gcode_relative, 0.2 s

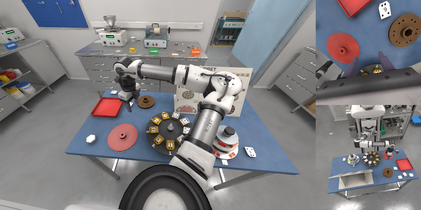R 629 203 130, -1 0 -100, 96 -29 -1, 58. Base. Head 8 46. Camera 250 11 554, 69 10 -72, 14 -99 0

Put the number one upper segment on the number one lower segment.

M100 (base) -3.3 37.1 -0.1
